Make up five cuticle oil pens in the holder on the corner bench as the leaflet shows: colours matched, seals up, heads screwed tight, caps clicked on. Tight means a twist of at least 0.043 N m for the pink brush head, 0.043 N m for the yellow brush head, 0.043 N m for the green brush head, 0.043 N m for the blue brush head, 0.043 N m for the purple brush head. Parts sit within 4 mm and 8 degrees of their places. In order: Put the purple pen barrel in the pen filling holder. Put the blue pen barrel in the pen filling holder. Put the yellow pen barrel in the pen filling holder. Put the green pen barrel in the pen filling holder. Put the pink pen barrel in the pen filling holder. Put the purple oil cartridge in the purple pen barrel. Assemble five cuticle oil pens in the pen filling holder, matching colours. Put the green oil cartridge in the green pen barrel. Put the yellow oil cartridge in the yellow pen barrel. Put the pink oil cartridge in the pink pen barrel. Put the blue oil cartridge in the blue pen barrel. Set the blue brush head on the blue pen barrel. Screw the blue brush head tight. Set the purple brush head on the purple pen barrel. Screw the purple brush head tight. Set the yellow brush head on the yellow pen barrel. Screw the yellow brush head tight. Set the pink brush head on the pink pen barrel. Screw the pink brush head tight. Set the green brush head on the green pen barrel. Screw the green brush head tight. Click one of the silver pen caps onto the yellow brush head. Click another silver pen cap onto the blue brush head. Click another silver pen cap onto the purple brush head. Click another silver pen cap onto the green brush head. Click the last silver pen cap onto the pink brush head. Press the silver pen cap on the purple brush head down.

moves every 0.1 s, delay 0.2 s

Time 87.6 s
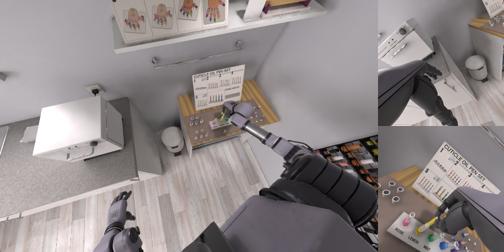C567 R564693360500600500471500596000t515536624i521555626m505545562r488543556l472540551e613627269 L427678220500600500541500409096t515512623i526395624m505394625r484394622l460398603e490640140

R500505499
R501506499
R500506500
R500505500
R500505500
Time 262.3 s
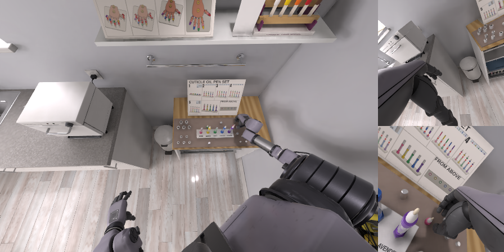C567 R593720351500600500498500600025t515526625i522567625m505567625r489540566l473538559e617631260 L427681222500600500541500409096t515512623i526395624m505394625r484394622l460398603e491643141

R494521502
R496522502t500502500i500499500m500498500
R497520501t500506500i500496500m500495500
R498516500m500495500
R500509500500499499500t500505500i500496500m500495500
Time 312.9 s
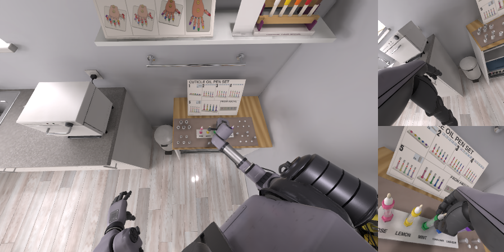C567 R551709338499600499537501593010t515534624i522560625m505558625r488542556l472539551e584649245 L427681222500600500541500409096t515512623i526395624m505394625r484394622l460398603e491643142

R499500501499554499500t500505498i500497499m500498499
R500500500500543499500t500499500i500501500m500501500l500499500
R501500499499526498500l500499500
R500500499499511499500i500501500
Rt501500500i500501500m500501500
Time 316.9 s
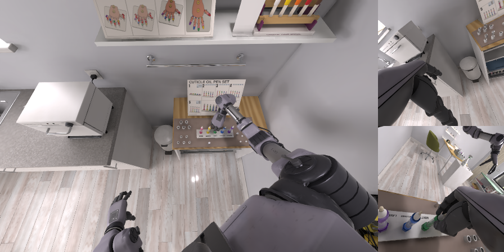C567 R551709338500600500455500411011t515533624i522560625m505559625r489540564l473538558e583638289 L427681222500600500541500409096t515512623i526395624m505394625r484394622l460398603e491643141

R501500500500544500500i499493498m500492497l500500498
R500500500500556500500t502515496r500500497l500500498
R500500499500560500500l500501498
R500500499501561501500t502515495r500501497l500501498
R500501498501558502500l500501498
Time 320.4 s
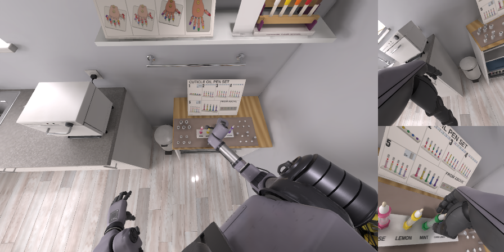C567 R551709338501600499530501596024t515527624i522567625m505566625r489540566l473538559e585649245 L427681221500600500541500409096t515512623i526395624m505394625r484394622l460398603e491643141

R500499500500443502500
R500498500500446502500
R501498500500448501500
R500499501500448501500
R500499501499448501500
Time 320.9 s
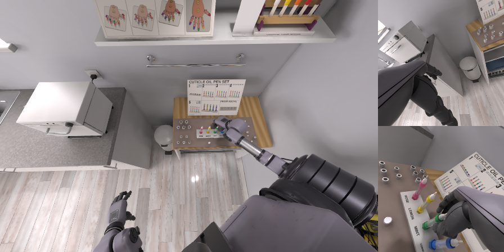C567 R551709337501600500432501574024t515527624i522567625m505566626r489540566l473538559e610637255 L427681222500600500541500409096t515512623i526395624m505394625r484394622l460398603e491643141

R500498501499447501500
R500498501499444501500
R499498501498441501500
R498498501498437500500
R498498501499442500500t500503500i500498500m500496500
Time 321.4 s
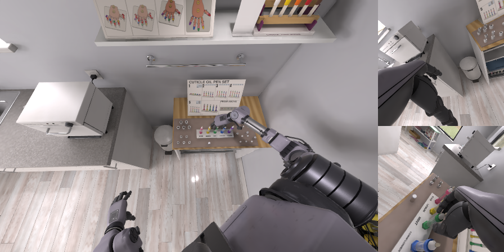C567 R552709338501600501401501487024t515527624i522567625m505566625r489540566l473538559e610631277 L427681222500600500541500409096t515512623i526395624m505394625r484394622l460398603e491643141

R499499500499451500500t500505500i500496500m500495500
R500499499498465499500t500505500i500496500m500494500
R499499500499482498500t500504500i500496500m500494500
Rt500504500i500496500m500494500
Rt499500500i500496500m500499499
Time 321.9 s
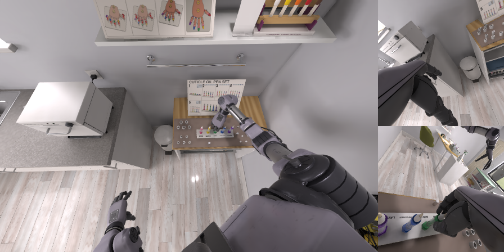C567 R552709338499600500452500412016t515531624i522563625m505562626r489540566l473538559e585637289 L427681222500600500541500409096t515512623i526395624m505394625r484394622l460398603e491643142

Ri500495500m500500499
R500500500t500505499i500499500m500497499
Rt501511497i500498499m500494498r500500498l500500499
R500500500500502500500t502513496i500498498m500493498r500500497l500500497
R500500500500505500500t502513496i500495498m500493497
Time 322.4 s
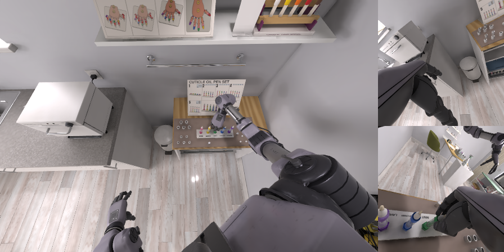C567 R551709338500600500456500410013t514531625i521559626m505559625r489540566l473538559e582638289 L427681222500600500541500409096t515512623i526395624m505394625r484394622l460398603e491643141

R501500500500515500500r500500497
R501500499500528500500t501511497r500500497l500500498
R501500499500543501500t501512496i499494498m500492496l500500498
R500501499500554501500t501514496i499493498m500491497r500500497l500500498
R500500499500560501500t501516495m500491496l500501498
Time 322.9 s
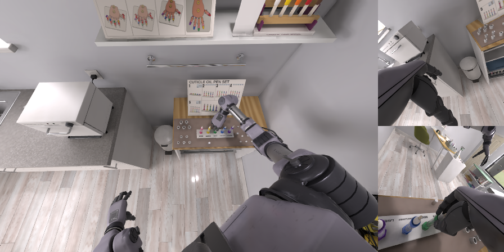C567 R552709338501600500437501422011t515534624i522560625m505558626r489540562l473538556e589637287 L427681222500600500541500409096t515512623i526395624m505394625r484394622l460398603e491643141

R500500499500562501500r500501497l500501498
R500501499501559501500l500501498
R499500499501554501500r500501498l500501498
R499500499501552502500
R499501499502551501500
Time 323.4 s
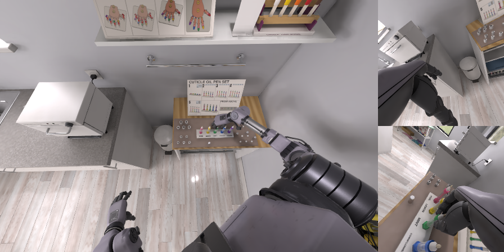C567 R552709338502600499401502515010t515534624i522560625m505558625r488541558l473539553e613630272 L427681222500600500541500409096t515512623i526395624m505394625r484394622l460398603e491643141

R499501499502551500500r500502499l500501499
R498501499501555500500
R499501500501558500500
R499501500501560499500
R499501500501561499500
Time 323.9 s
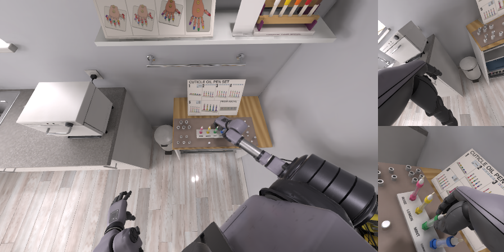C567 R551709338500600499454501589010t515534624i522560625m505558625r488543556l472540551e605640251 L427681222500600500541500409096t515512623i526395624m505394625r484394622l460398603e491643141

R499501500501561499500
R499501501500560499500
R499500500500553498500t505516495m500490496
R500500500500543498500
R500500499499526499500
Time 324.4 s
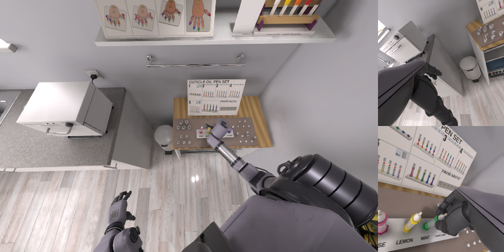C567 R551709338498600500558501581010t512534624i522559625m505559626r488543556l472540550e578650247 L427681222500600500541500409096t515512623i526395624m505394625r484394622l460398603e491643142

R500500499499510499500
Rt507516495m500488494
hold
Rt506513496i500496498m500490495
R500500500500500500500t502505499i500499500m500497499
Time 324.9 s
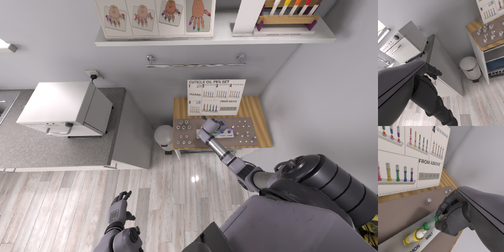C567 R551709338500600500585500552010t512534624i521558625m505559626r488543556l472540550e568651253 L427681222500600500541500409096t515512623i526395624m505394625r484394622l460398603e491643141

R500500500500499500500t499500500i500501500m500501500
Rt499500500
Rt500499500m500501500
Ri500501500m500501500
Rt501497500i500502500m500503500
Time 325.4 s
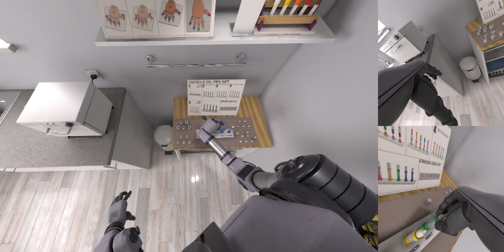C567 R551709338500600500585500553013t512532625i522560625m505561626r488543556l472540550e568651253 L427681222500600500541500409096t515512623i526395624m505394625r484394622l460398603e491643141

Rt501494500i501507500m500507500r500499502l500499502
Rt502494499i501507500m500506499r500498506l500499504
R500495500t502497500i500505500m500503499r500497507l500499504
R500486500500501500500t502500500i500501500r500498506l500499505
R500476500r500499504l500499504
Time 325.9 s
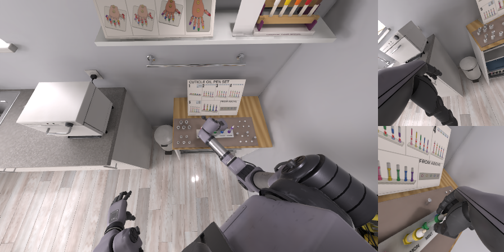C567 R551709338500600500585500553025t513527624i522566625m505567626r488542558l472539552e568651253 L427681222500600500541500409096t515512623i526395624m505394625r484394622l460398603e491643141

R500470500500498500500r500500503l500499504
R504472505500488500500
R510477512500471500500
R515489519500460500500
R517502523500456500500
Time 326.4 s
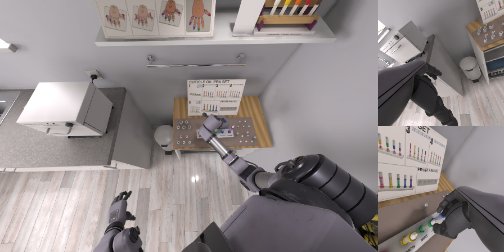C567 R551697339500600500581500558026t515527624i522567625m505567625r489540565l473538559e571651252 L427681222500600500541500409096t515512623i526395624m505394625r484394622l460398603e491643141

R517512524500454500500
R516518522500454500500
R514522519500455501500
R512527517500454501500
R511527513500456501500
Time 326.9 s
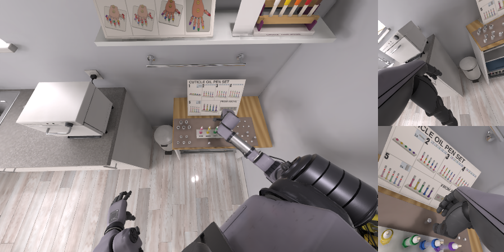C567 R559699350501600499517500599026t515527624i522567625m505567625r489540566l473538559e599643257 L427681222500600500541500409096t515512623i526395624m505394625r484394622l460398603e491643141

R508526510500460502500
R507524508500465502500
R505524507501467501500
R504524505501467500500
R502521504500471501500
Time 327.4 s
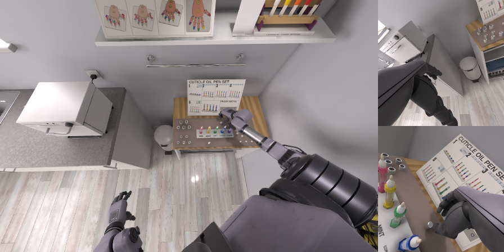C567 R564712356500600499444501583026t515527624i522567625m505567625r489540566l473538559e610634268 L427681222500600500541500409096t515512623i526395624m505394625r484394622l460398603e491643141

R500515502500478501500
R500509500500486500500
R500504499500493500500
hold
hold
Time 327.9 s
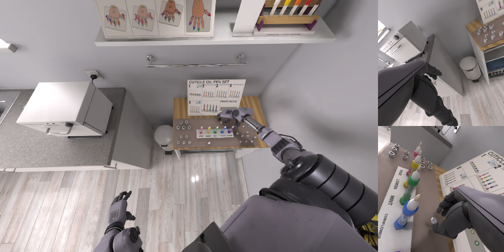C567 R565722358500600500413500549026t515527624i522567625m505567625r489540566l473538559e604633279 L427681222500600500541500409096t515512623i526395624m505394625r484394622l460398603e491643141

R500502500
R500508499
R499514499t500502500m500498500
R499516499t500505500i500496500m500495500
R500514500t500505500
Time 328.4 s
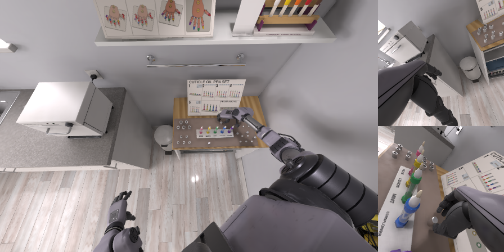C567 R565724357500600500412500548026t515527624i522567625m505567625r489540566l473538559e603634280 L427681222500600500541500409096t515512623i526395624m505394625r484394622l460398603e491643141

R500508500t500505500i500496500m500495500
R500503500500499500500t500504500i500496500m500495500
Rt500504500i500496500m500495500
R500499500500499500500t500504500i500496500m500495500
Rt500502499i500501500m500499499
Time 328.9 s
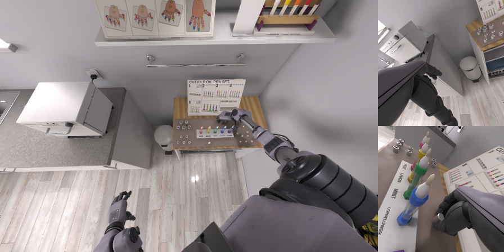C567 R565729357500600500412500547014t515533624i522562625m505561625r489540566l473538559e598636282 L427681222500600500541500409096t515512623i526395624m505394625r484394622l460398603e491643141

R500500500t501507497i500498499m500498498r500500499
Rt501513496i500495498m500495497r500500497l500500497
Rt501514495i499493498m500493497
R500498500t501513496r500500497
R500489500r500500497l500500498
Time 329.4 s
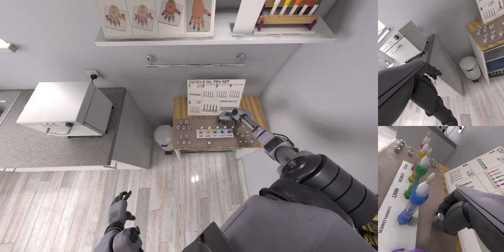C567 R565729357500600500412500547010t515535624i522561625m505559625r489540564l473538558e598636282 L427681222500600500541500409096t515512623i526395624m505394625r484394622l460398603e491643141

R499478499l500500498
R493467494i499493497r500500497l500500498
R485459489
R477457484r500501497l500501498
R471457480
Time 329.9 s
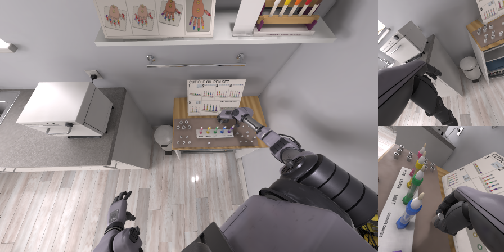C567 R564720356500600500412500547009t515536624i522561625m505558625r489540560l473538554e605633279 L427681222500600500541500409096t515512623i526395624m505394625r484394622l460398603e491643141

R469461478
R467463476r500501499l500501498
R466468476
R468475477
R474487481r500501499
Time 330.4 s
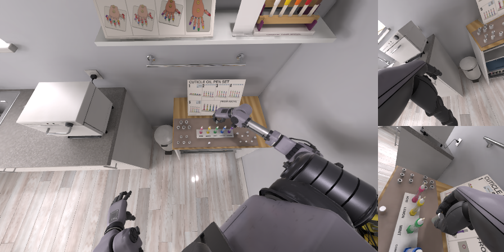C567 R549699346500600501412500547009t515536624i522561625m505558625r488541557l472539552e616628272 L427681222500600500541500409096t515512623i526395624m505394625r484394622l460398603e491643141

R483497487
R491501494
hold
hold
hold
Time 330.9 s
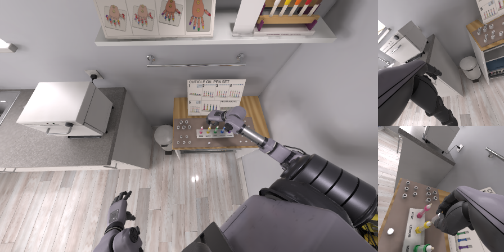C567 R537692337500600500412500547009t515536624i522561625m505558625r488543556l472540551e611634265 L427681222500600500541500409096t515512623i526395624m505394625r484394622l460398603e491643142

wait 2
R501502500501500501500
R502504499
R502506499502500501500
R501508499
R500510500501500501500
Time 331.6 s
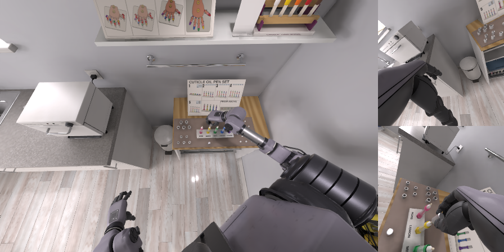C567 R538693337499600501412499547009t515536624i522561625m505558625r488543556l472540551e611634265 L427681222500600500541500409096t515512623i526395624m505394625r484394622l460398603e491643141

R500512500
R500513500
R499511500
R500509500
R500507500
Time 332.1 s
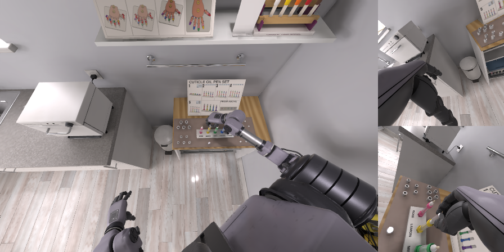C567 R538698337498600502412497547009t515536624i522561625m505558625r488543556l472540551e609636262 L427681222500600500541500409096t515512623i526395624m505394625r484394622l460398603e491643141

hold
hold
hold
hold
Rt501515495i499492498m500493497
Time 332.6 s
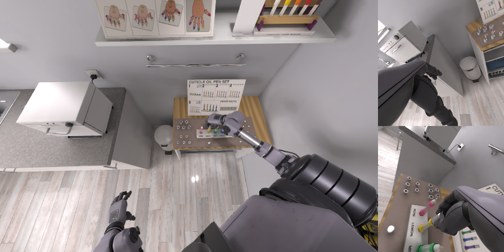C567 R538701337498600503412497547009t515536624i522561625m505558625r488543556l472540551e607638262 L427681222500600500541500409096t515512623i526395624m505394625r484394622l460398603e491643141

R500502500t502522491i499488496m500490495
R501505499m500489495
R501506499t503522491i499487496
R501507498
R501509498
R502510497
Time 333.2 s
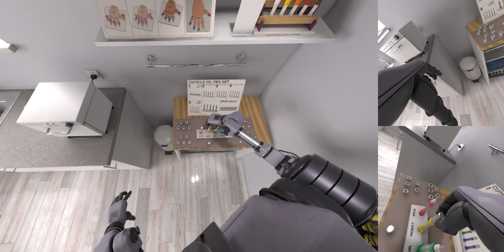C567 R538702337497600503412496547008t514537623i522561625m505558625r488543556l472540551e607638261 L427681222500600500541500409096t515512623i526395624m505394625r484394622l460398603e491643141

R502510497
R502509497i499485494m500491496
R502508497
hold
hold
